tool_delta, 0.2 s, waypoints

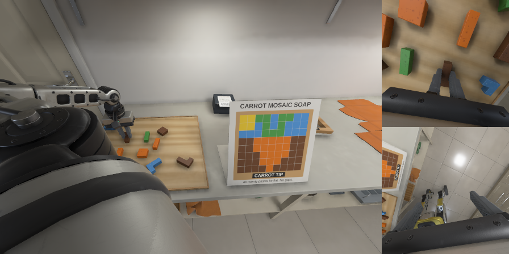R 414 102 -60, 0 100 0, 66 0 -75, 110. L -300 461 451, 1 100 0, -99 1 -15, 18. Base. Head 49 42. Camera 495, 0 67 74, 100 0 0

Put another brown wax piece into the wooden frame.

R500500500 L499496470500500484482 B500500500 E500500
